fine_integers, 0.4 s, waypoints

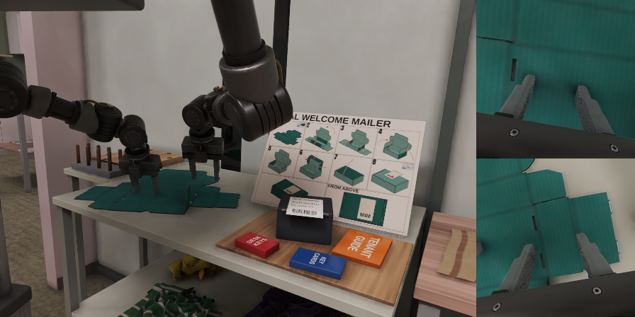R 568 -152 80, 39 4 -92, 9 -100 0, 56. L 578 36 17, 39 -1 -92, -1 -100 0, 55. Base. Camera -385 -404 350, 96 16 -22, 17 -99 3
56784,-15198,7979,-30566,-1438,-6301,5561,57843,3550,1749,30761,-219,6251,5509,0,0,0

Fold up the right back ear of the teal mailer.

65248,-20270,4744,-30318,-1419,-7237,5561,58053,3515,545,30816,-191,6004,5517,7,0,0
